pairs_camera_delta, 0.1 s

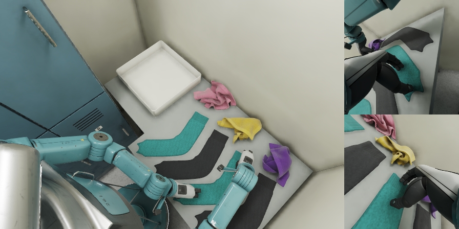R 313 223 894, 7 43 90, 57 -76 32, 60, tips 15 10 125, 21 84 125, 4 84 125. L 60 349 854, 7 43 90, -100 3 6, 60, tips 15 -10 125, 21 -84 125, 4 -84 125. Base. Camera 1744, -7 -43 -90

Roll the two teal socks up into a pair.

R: position x=+0 y=+0 z=+1 rotation rx=+0.1 ry=+0.1 rz=-0.1 grip=-1 thumb thumb_x=+0 thumb_y=+0 thumb_z=+0 index index_x=+0 index_y=-1 index_z=-1 middle middle_x=+0 middle_y=+0 middle_z=+0 | L: position x=+0 y=+0 z=+1 grip=-1 thumb thumb_x=+0 thumb_y=+0 thumb_z=+0 index index_x=+0 index_y=+1 index_z=-1 middle middle_x=+0 middle_y=+0 middle_z=+0
